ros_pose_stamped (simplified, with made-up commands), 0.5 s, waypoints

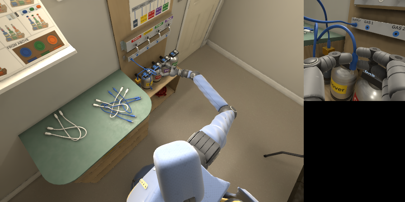R 763 -702 841, 83 55 -4, 55 -83 13, 6, tips 0 -15 158, 15 13 160, -15 14 160. Base. Camera 154 47 1950, 32 -36 -88, -69 -72 5
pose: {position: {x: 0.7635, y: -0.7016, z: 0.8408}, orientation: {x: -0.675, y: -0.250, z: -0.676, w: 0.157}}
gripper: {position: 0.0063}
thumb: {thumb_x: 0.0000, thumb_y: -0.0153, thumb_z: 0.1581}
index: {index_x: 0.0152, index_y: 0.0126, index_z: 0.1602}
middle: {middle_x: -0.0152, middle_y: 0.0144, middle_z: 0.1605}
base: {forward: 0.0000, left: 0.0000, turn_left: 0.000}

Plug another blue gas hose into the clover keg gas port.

pose: {position: {x: 0.8262, y: -0.6379, z: 0.8300}, orientation: {x: -0.664, y: -0.254, z: -0.672, w: 0.207}}
gripper: {position: 0.0000}
thumb: {thumb_x: 0.0000, thumb_y: 0.0016, thumb_z: 0.1473}
index: {index_x: 0.0152, index_y: -0.0014, index_z: 0.1522}
middle: {middle_x: -0.0152, middle_y: -0.0015, middle_z: 0.1515}
